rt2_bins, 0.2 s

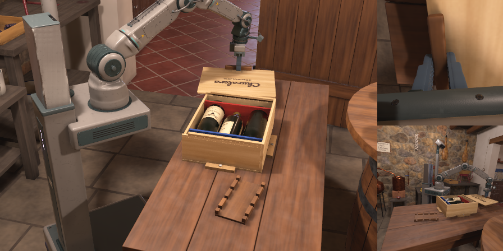R 710 77 82, -1 1 -100, -60 -80 0, 17. Base. Camera -455 -1507 913, 43 75 -50, 87 -50 0

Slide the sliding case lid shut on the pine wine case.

0 128 128 128 128 128 128 255 100 128 136
